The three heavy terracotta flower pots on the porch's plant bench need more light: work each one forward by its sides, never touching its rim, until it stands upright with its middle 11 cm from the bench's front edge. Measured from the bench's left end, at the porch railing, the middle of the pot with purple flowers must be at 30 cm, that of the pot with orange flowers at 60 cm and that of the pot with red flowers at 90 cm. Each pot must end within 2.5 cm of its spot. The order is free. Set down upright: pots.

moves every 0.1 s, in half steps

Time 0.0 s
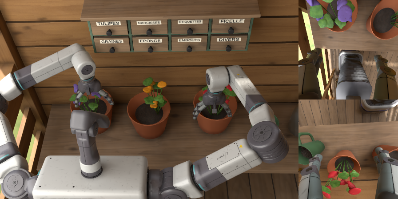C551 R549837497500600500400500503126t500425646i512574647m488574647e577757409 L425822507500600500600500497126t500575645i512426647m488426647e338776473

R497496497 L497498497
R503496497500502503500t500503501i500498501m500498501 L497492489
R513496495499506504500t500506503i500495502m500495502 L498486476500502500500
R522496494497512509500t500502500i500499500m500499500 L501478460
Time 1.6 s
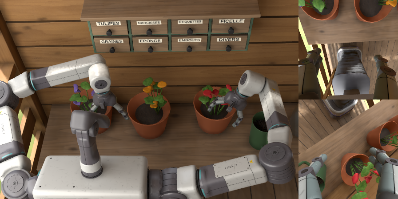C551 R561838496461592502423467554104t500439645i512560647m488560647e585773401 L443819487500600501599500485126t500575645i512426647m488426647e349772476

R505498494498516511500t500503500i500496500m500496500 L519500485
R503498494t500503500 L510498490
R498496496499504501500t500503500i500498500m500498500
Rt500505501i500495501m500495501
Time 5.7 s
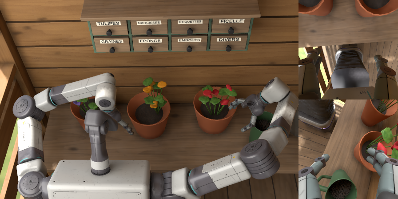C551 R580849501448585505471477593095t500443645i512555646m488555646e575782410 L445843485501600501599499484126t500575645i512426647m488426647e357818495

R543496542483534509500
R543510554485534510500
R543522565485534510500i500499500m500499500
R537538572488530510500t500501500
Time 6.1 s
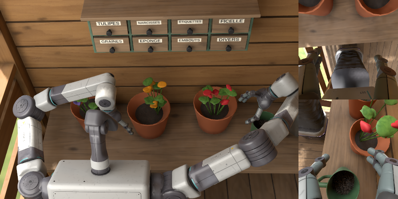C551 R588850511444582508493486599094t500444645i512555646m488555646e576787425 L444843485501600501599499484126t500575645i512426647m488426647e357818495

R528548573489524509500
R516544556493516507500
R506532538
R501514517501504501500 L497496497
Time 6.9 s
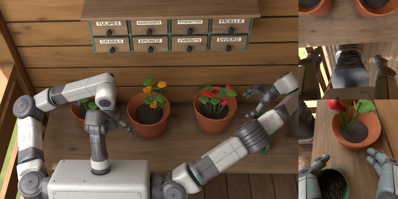C551 R594861526440579512510493599093t500445645i512554646m488554646e576797441 L444843485501600501599499484126t500575645i512426647m488426647e357818495

hold
R496496499
hold
hold
hold
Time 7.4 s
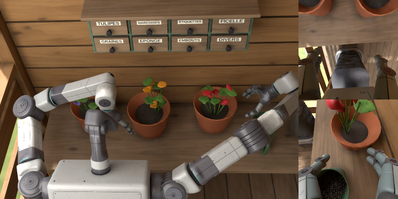C551 R594861527440579511510493599093t500445645i512554646m488554646e576797441 L444843485501600501599499484126t500575645i512426647m488426647e357818495

R497508509
R498524520499500501500i500499500m500499500
R496548534
R494564544500500503500
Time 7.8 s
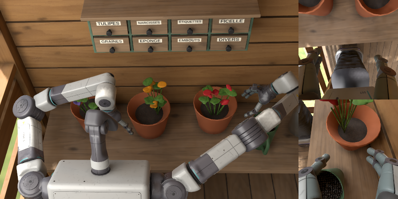C551 R594865530439579511510494599092t500445645i512554646m488554646e575802447 L444843485501600501599499484126t500575645i512426647m488426647e357818495

R489572544502498504500
R484576540503494503500i500499500m500499500
R480574533504492501500t500501500
R475568526504490501500
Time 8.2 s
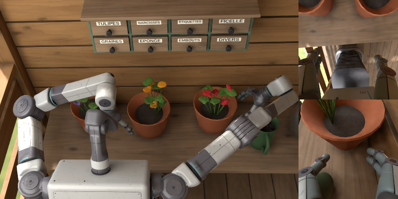C551 R592883540437577509506493600091t500445645i512553646m488553646e572817459 L445843485501600501599499484126t500575645i512426647m488426647e357818495

R471556519504486501500
R464542515503484500500
R461524507503486500500
R456510497501490499500
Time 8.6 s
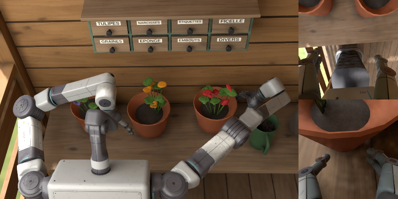C551 R586893545436576504496492600091t500446645i512553646m488553646e568827466 L444843485501600501599499484126t500575645i512426647m488426647e357818495

R461500489
R465496481
R464496472500500500500
R449496466i500497501
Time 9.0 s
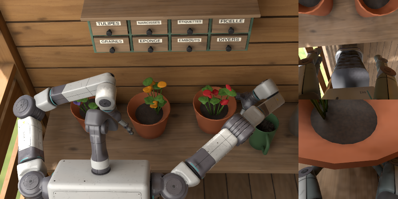C551 R580894543436577503494491599093t500445645i512558645m488553646e570816462 L445843485501600501599499484126t500575645i512426647m488426647e357818496

R441494461500494500500i500490502
R436492457t500503501i500485504m500496501 L496496496
R436492457t500510500i500479504m500491500
R441494458500494500500t500519500i500475504m500486500
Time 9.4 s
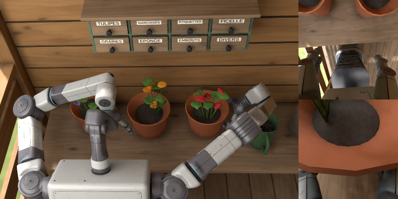C551 R568894535436577503494491599095t500446646i512566645m488550647e572805454 L444843485501600501599499484126t500575645i512426647m488426647e357818495

R448494462t500527498i500468503m500481499
R451494465t500523499m500487500
R459494473501494501500t500514499i500472503m500495500
R471494478t500501500i500479502m500504501
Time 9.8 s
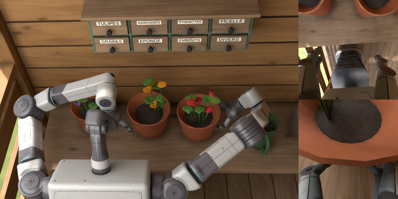C551 R560894530436577502492491599071t500460646i512563646m488534646e574800448 L445843485501600501599499484126t500575645i512426647m488426647e357818495

R483494486t500496500i500485502m500509501
Rt500494500i500487501m500510500
Rt500494500i500490501m500508500
R494494495t500494500i500492501m500506500
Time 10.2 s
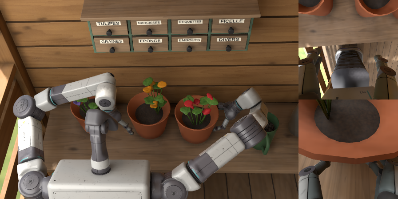C551 R558894529436577501492491599080t500454646i512560646m488543647e574799447 L445843485501600501599499484126t500575645i512426647m488426647e357818495

Ri500494501m500505500
R503494497t500493500i500492501m500508500
R510494501i500490501 L497498497
R519494512i500490501
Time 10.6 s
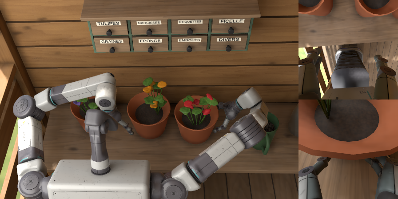C551 R559894529436577501491491599090t500447646i512556646m488551647e573799448 L445843485501600501599499484126t500575645i512426647m488426647e357818495

R525496520i500492500m500502499
R528496520500498500500i500499500
R529498516t500502500m500499500
R530502514501492496500
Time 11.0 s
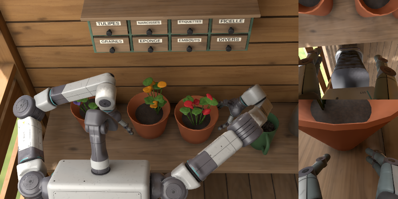C551 R565894533436577500490491599088t500446646i512550647m488553647e572804453 L445843485501600501599499484126t500575645i512426647m488426647e357818495

R526508516504484493500t500503500i500498500m500497500
R501502525507476493500t500503500
R473492535511470497500t500511500i500491500m500492500
R463488540516470501500t500503500i500498500m500497500
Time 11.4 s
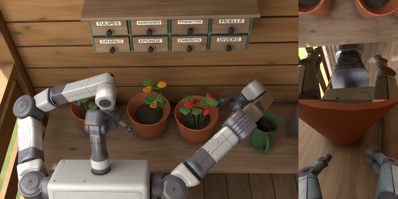C551 R566895539439579494474487596080t500451646i512548647m488549647e568808461 L445843485501600501599499484126t500575645i512426647m488426647e357818495

R466494537514474505500t500507500i500493500m500493500
R466498525507474504500t500496500i500502500m500501500
R464500510501472501500t500498500m500501500e473538535
R464498494500476500500e486524517 L499496499
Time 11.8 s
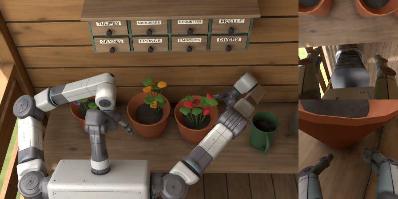C551 R559895545439578486455481587076t500453646i512546647m488546647e563813468 L444843485501600501599499484126t500575645i512426647m488426647e357818496

R467496483500484500500
R476494473500494500500
R485492467501504499500
R491496454501510499500
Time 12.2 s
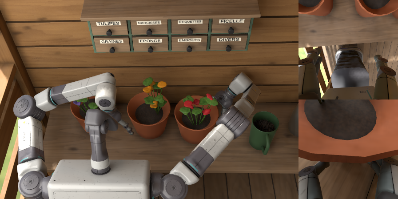C551 R554895540440578483451481585078t500452646i512548647m488547647e565810465 L444843485501600501599499484126t500575645i512426647m488426647e358818496

R491496442500512500500
R485496431499514501500t500499499i500494500
R482494426499516501500t500503499i500492501m500498500
R479494423501516501500t500509499i500485502m500493500
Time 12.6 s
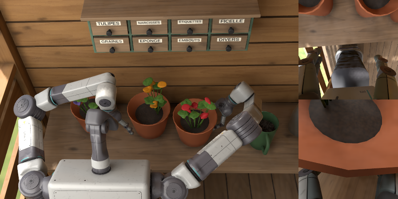C551 R553896530439579490461481590084t500452645i512561645m488547647e572802452 L445843485501600501599499484126t500575645i512426647m488426647e358818496

R478494424501514501500t500517499i500478502m500487499
R475494430500514500500t500523497i500470501m500483498
R474496432500514500500i500468501
R471496435500512503500t500514498i500473501m500495499
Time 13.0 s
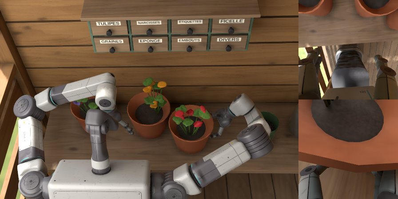C551 R550895517438579499474481595065t500464645i512561645m488531645e579799435 L445843485501600501599499484126t500575645i512426647m488426647e358818496

R472494442500510503500t500506500m500500501e518502448
R476496456500508500500t500503500m500504501e511502464
R482494470500504500500t500492501i500488500m500511501
Rt500490501i500494500m500511501
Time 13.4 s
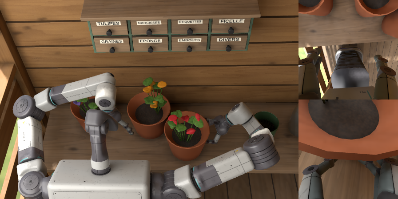C551 R546895509438578504482480596057t500467645i512548646m488534646e582798425 L444843485501600501599499484126t500575645i512426647m488426647e357818495

Rt500490501i500496500m500510501
R494496492t500495500i500492500m500503500
Rt500492500i500497501m500506500
hold
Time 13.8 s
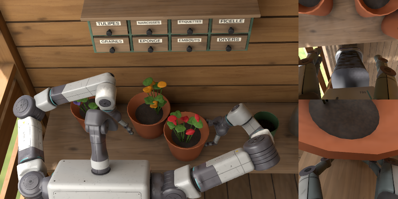C551 R545895508438578504482481596072t500457645i512549646m488542647e582798425 L445843485501600501599499484126t500575645i512426647m488426647e357818496

hold
hold
R499496499500500500500i500495500
Ri500494500m500501500
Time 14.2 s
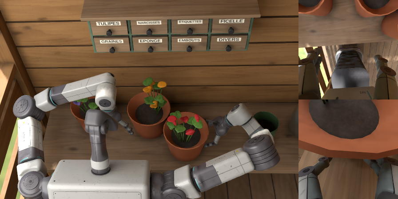C551 R545895508438578504482481596078t500452645i512548647m488546647e582798425 L445843485501600501599499484126t500575645i512426647m488426647e357818496

hold
hold
R500496494
R501496496i500496500
R506496500
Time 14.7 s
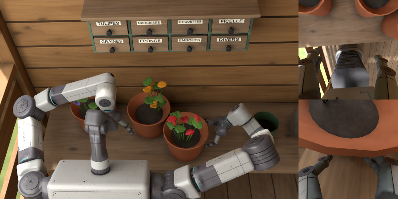C551 R546895508438578504482481596078t500452645i512546647m488547647e582798425 L445843485501600501599499484126t500575645i512426647m488426647e357818496

R512494508501498499500i500496500
R515494519501494499500i500499500
R516492526500492500500i500502500 L500498497
R516490523501492501500i500503500 L503502494500498497500e496498499
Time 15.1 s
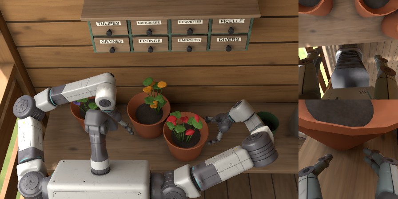C551 R549895513437578501477481595077t500452645i512545647m488547647e581799429 L445843485501600501599499484126t500575645i512426647m488426647e358818496

R515484519503492503500 L508510488498494493500t500499500i500501500m500501500e490492496
R510474515506496503500 L519522474497488489500e486488495
R509466514507500504500 L531534461494482483500e490504499
R510460512510502507500 L539544452491478478500e494528503
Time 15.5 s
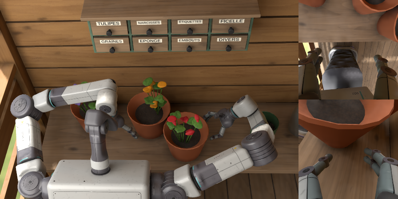C551 R552890516435576503476476594078t500452645i512546647m488547647e581800430 L450849479510599498599490494126t500574646i512427647m488427647e356816495

R512460511510502510500 L542550449488474475500t500499500i500501500m500501500
R512460508509502508500 L541548450488474475500t500495502i500504501m500504501
R512458505509502508500 L539548452485472475500t500499500i500501500m500501500
R510458504509502508500 L538546456484472477500t500495501i500504501m500504501
